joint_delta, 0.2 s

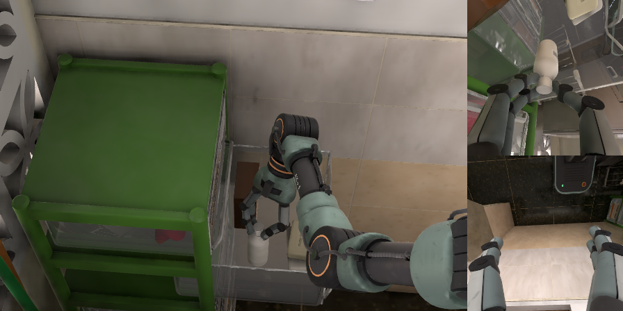R joints 13 120 139 -60 77 132, 314 -326 580, 0 0 -100, 0 100 0, 126, tips 0 -75 146, 12 74 147, -12 74 147. L joints 20 27 60 6 -102 43, 402 529 175, -40 25 -88, -54 -84 0, 13, tips 0 16 145, 12 -16 147, -12 -12 146. Torso joints 784. Camera -358 495 1476, 58 6 -81, 9 -100 -1

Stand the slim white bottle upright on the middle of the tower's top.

R501499500499501501500 L509495542471477430487t500477488i500521491m500516493
